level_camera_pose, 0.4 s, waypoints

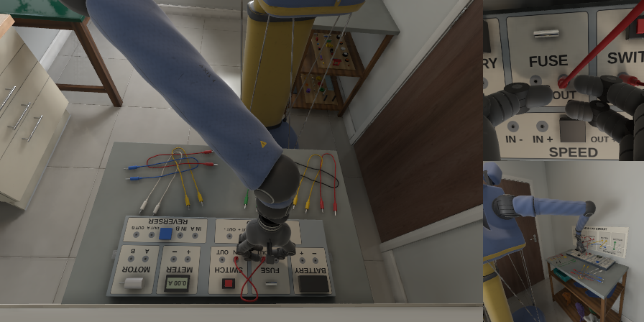R 120 730 127, 6 97 -25, -99 8 10, 17, tips 0 -23 159, 15 20 160, -15 13 158. Base. Camera 793, 7 86 51, 100 -8 0
R530682282506597475401508510017t500500500i500500500m500500500 B500500500

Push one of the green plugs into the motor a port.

R529669286506597476401508510049t500486501i500516501m500522504
